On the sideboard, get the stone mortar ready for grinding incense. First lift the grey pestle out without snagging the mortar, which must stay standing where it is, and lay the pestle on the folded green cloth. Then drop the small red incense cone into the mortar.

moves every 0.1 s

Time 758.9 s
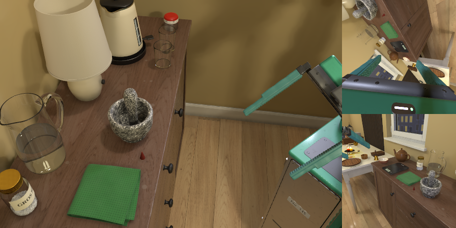C547 R543619340423559476554542427128e667535415

R501499499
R497501503500501498500
R492502509500503496500
R491503510500503496500
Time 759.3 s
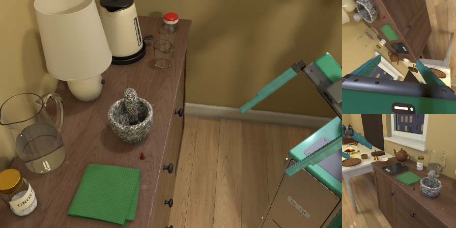C547 R541619343424562478554540426128e667535415

hold
R500500500e505500498
R501499499500500500500e506500496
R499500501500500499494e505500496
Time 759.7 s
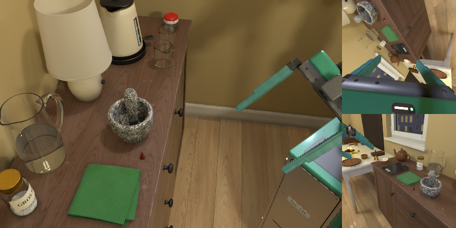C547 R541619343425562478554539426128e668535414

R489503513499503496500
R476507528498507492490
R467509539497510489500
R464509542496511489496
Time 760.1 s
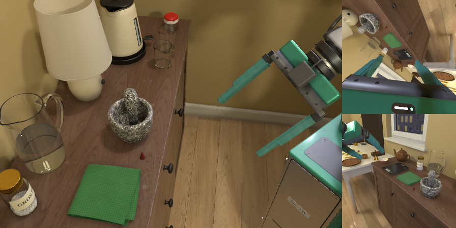C547 R531622356431570483550531419114e665534412

R462508543495512490500
R463508543495512492495
R463508543496512493500
R463508542496512494496
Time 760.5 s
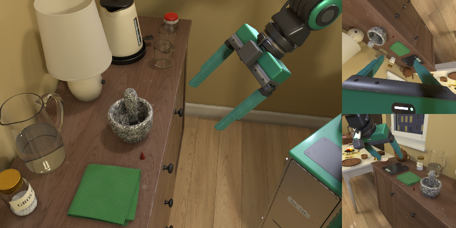C547 R516626374437577489539519410105e655534408

R462509543496512494500
R464508542495512495496
R463508543495512495500
R462508543495513496495
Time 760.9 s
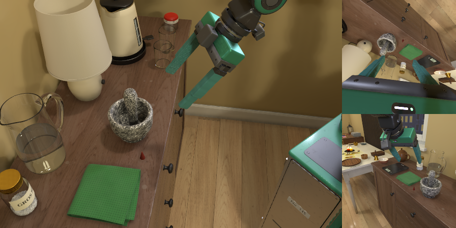C547 R500629392442581494524510403096e641535406

R462509542495513497500
R462510541495513498492
R466514531496512498500
R472519520496510498497e455514497
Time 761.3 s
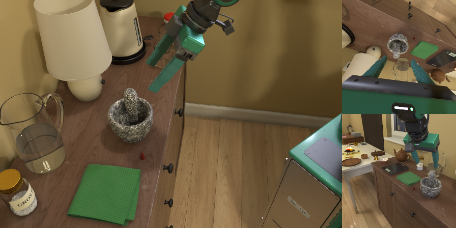C547 R486635407444583498507503400085e625539406

R481519508497508498500e463513497
R489514503498505498500
R495507499500503499500
R499502499
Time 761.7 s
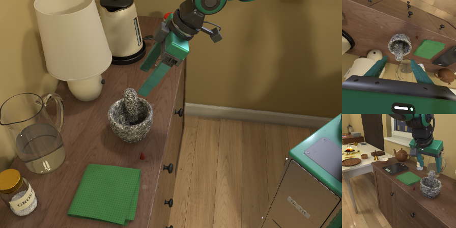C547 R481640409446584500500500400085e617541405

hold
hold
hold
hold
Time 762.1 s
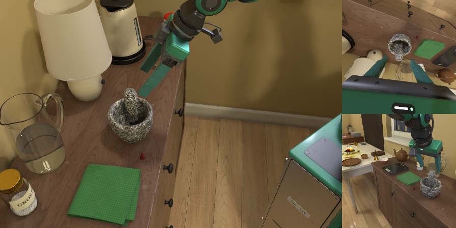C547 R481640409446584500500500400085e617541405

hold
R501498498
hold
hold
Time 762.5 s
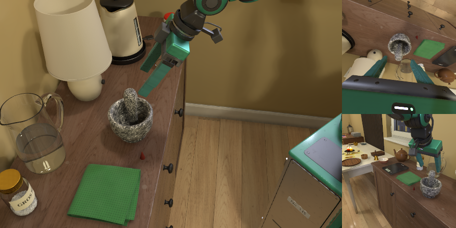C547 R482640409446584500500500400085e617541405

hold
R494509499500500500492
R486520499499500500480
R480530499
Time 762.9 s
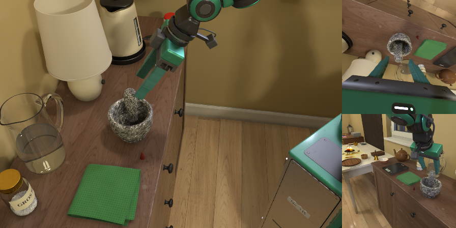C547 R478645409446584500500500400065e613543404

R480530500500500500487
R483526499
R489516499
R495507498
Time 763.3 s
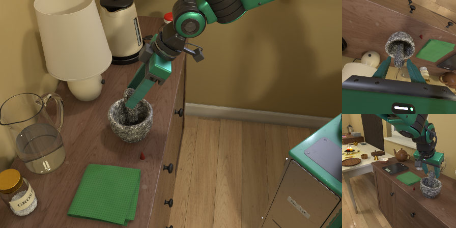C547 R471655409447585500500500400058e604547404

R499502498
hold
R501499499500500500460
R501499499500500500460
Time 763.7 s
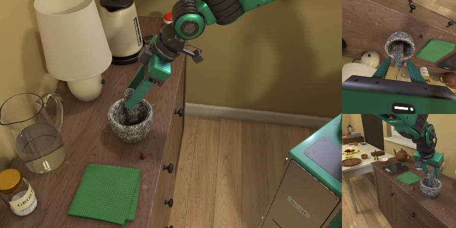C547 R471655409447584500500500400058e603548404

R501499499500500500460
hold
R500499499500500500460
R500499499500500500490
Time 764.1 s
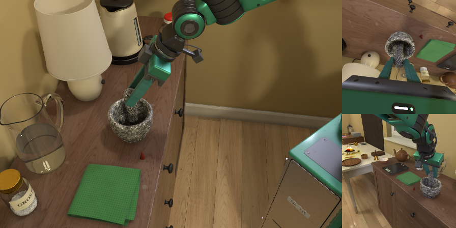C547 R471655409447585500500500400038e603548404

R500498499500500500490
R501491499500500501490
R501481499
R501468499
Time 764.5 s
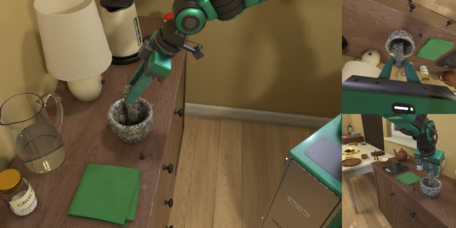C547 R471650409446584500500500400038e604547404

R500460499
R501459499
R501464499
R501475498
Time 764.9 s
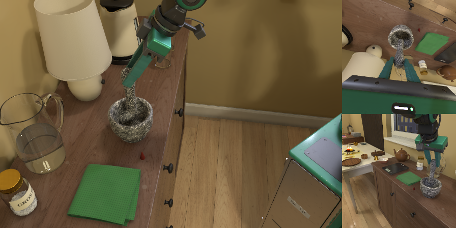C547 R471636409446584500500500400038e609545405

R500481499
R500490499
hold
hold
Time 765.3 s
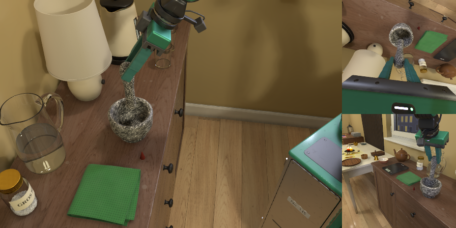C547 R471633409446584500500500400038e610544405

hold
hold
R502493489500498499500
R503488478501495499500
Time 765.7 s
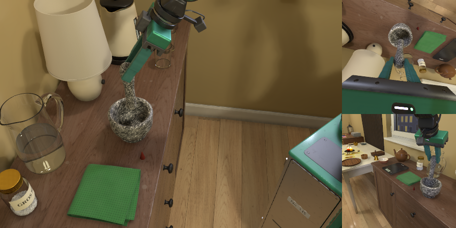C547 R472632407447585498502499400038e610544405

R505491461501491498500
R507500450501489497500
R508514443500487496500
R508524445500487497500e480510490
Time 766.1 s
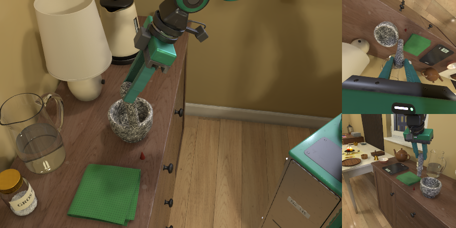C547 R474633390451587492516500401038e609545402

R507532449500488497500
R508535449501488497500
R505536454501490497500
R501532460501491498500
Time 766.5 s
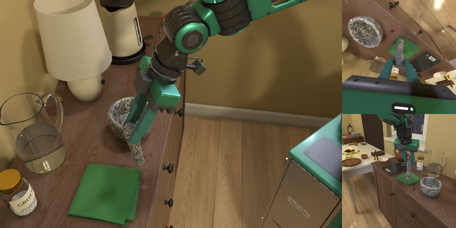C547 R475649368457589485533500405038e603548396

R491526470
R481518481500498500500
R471513486
R466511486499500502500
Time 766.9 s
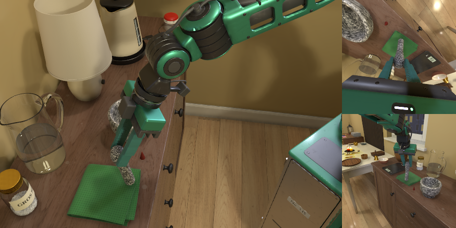C547 R466656360458589484536500407039e593555391

R463517484499500504500
R461527484498500506500
R465539485498500506500
R469539487497500507500
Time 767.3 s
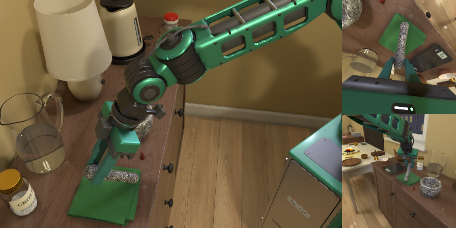C547 R451667354451585481536500407039e581566388

R476540489498500506500
R484537494498500504500
R491529496499500503500
R496519498500500501525
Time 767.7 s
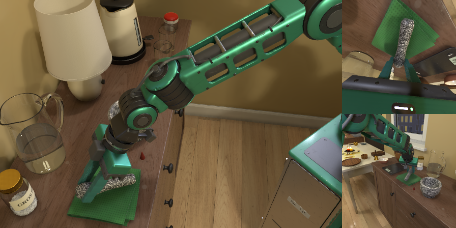C547 R445681352448583480536500407039e572575386

R500509498
R501503500500500500500
R502500500
hold
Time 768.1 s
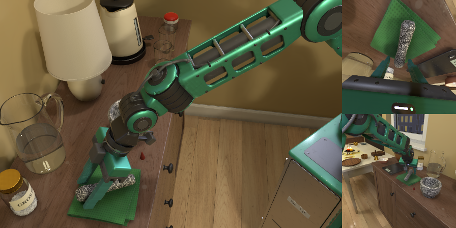C547 R445683352448583480536500407064e571576386

hold
hold
hold
hold
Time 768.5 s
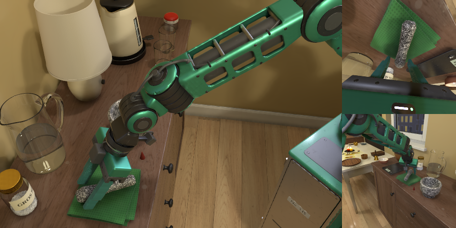C547 R445683352448583480536500407064e571576386

hold
hold
hold
hold
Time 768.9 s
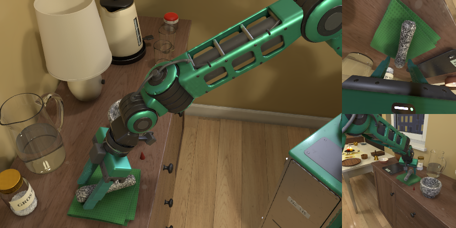C547 R445683352448583480536500407064e571576386

hold
R502490500500501500500
R505478502
R512464505500503500500
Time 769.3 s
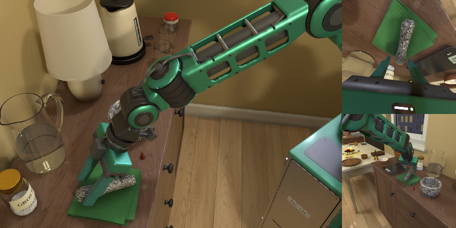C547 R445679352447583480535500407064e573574386

R519460511500506499495
R529466518501510499500e526473506
R538479528501513498491e529473506
R544488531501515498500
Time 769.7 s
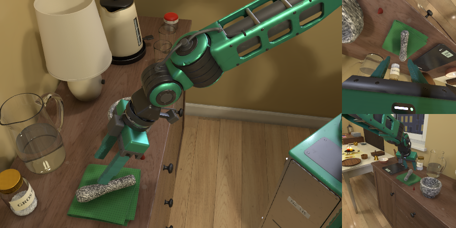C547 R458666361446583488521500402057e586562387

R546494535501517497487
R546500532501516497500
R546506533500516497496
R542514532500516497500
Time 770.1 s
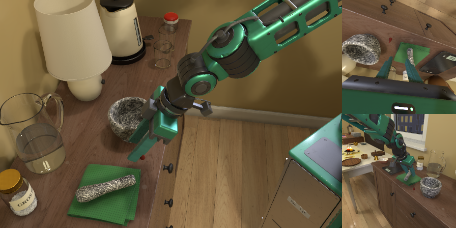C547 R475666373447585499501499400047e599551390

R537522531501515497495
R520529523501511498500
R507532517500509499500
R496527509500505499500
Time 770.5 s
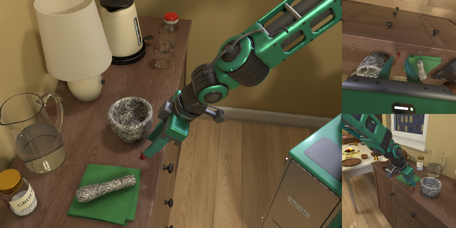C547 R484678384450586508483499402042e600551390

R494518503
R495508500
hold
hold
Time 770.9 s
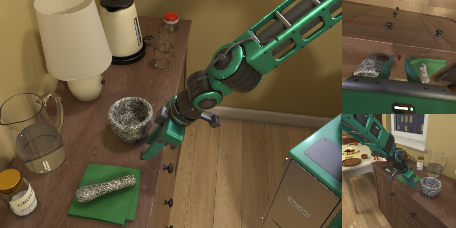C547 R482682385451587509482500402042e596553390

R501499498
hold
hold
R497505499500501500490
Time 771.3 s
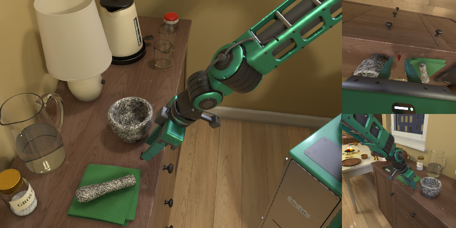C547 R483682385451587509482500402042e596553390

R494510500500501500486
R492513500
R493512500501500500484
R495510500
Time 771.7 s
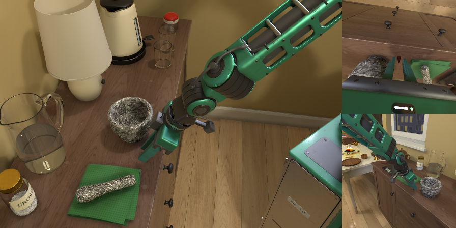C547 R480687385451587509481500402026e592557389

R496508500
hold
R499501499
hold
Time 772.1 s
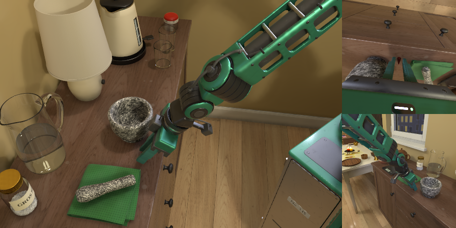C547 R478689385451587510482500402026e590558388

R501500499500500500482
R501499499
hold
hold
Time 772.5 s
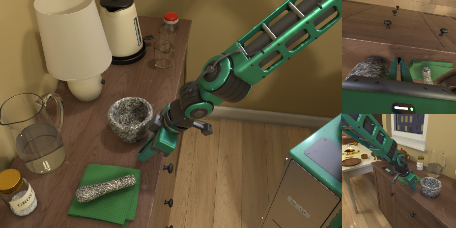C547 R478689385451587509482500402011e590558388

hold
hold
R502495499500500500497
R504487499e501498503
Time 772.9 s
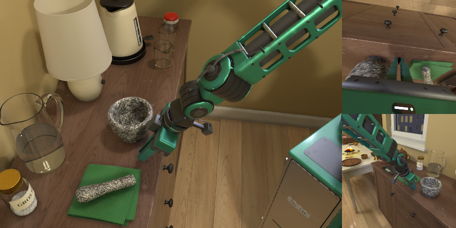C547 R479688385451587509482500402011e590558388

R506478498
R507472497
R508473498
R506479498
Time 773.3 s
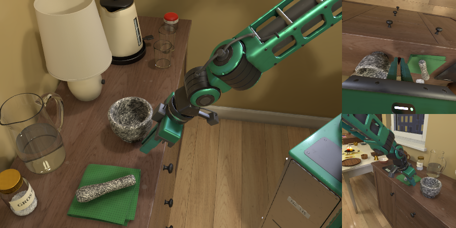C547 R481678385451587509482500402012e597553389

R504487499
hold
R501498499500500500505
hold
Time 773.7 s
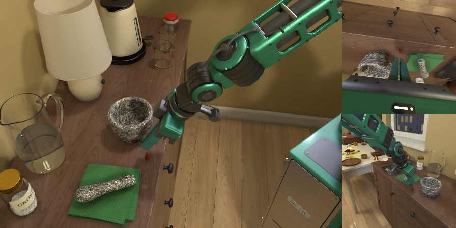C547 R482675385451587509482500402005e599552390

hold
hold
R501499499500500500526
hold
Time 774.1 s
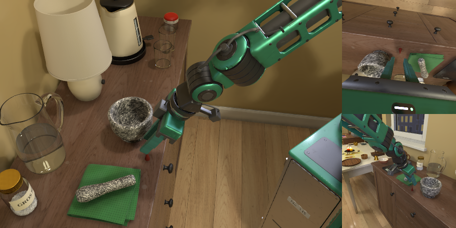C547 R482675385451587509482500402032e599552390

hold
R504503499
R510508497500499500500
R510515497
